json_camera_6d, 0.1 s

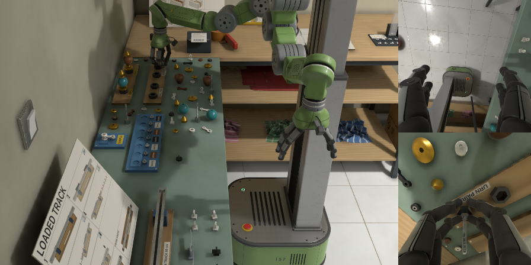R -176 -320 2235, -2 82 57, -51 48 -71, 6, tips 18 -11 147, 18 11 147, -18 12 146, -18 -13 146. L 302 53 1370, 0 83 56, -100 3 -5, 126, tips 18 74 147, 18 -74 147, -18 -74 147, -18 74 147. Base. Camera 1016, -1 -83 -56
{"right": {"position": [-0.176, -0.320, 2.235], "rotation": [0.858, 0.311, -0.410, -0.514, 0.481, -0.711], "gripper": 0.006, "thumb": [0.018, -0.011, 0.147], "index": [0.018, 0.011, 0.147], "middle": [-0.018, 0.012, 0.146], "ring": [-0.018, -0.013, 0.146]}, "left": {"position": [0.302, 0.053, 1.370], "rotation": [0.063, 0.557, -0.828, -0.998, 0.033, -0.054], "gripper": 0.126, "thumb": [0.018, 0.074, 0.147], "index": [0.018, -0.074, 0.147], "middle": [-0.018, -0.074, 0.147], "ring": [-0.018, 0.074, 0.147]}, "base": [0.000, 0.000, 0.000]}

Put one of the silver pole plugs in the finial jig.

{"right": {"position": [-0.174, -0.303, 2.245], "rotation": [0.860, 0.279, -0.427, -0.510, 0.480, -0.714], "gripper": 0.006, "thumb": [0.018, -0.011, 0.147], "index": [0.018, 0.011, 0.147], "middle": [-0.018, 0.011, 0.147], "ring": [-0.018, -0.004, 0.146]}, "left": {"position": [0.299, 0.052, 1.371], "rotation": [0.063, 0.554, -0.830, -0.998, 0.037, -0.051], "gripper": 0.126, "thumb": [0.018, 0.074, 0.147], "index": [0.018, -0.074, 0.147], "middle": [-0.018, -0.074, 0.147], "ring": [-0.018, 0.074, 0.147]}, "base": [0.000, 0.000, 0.000]}
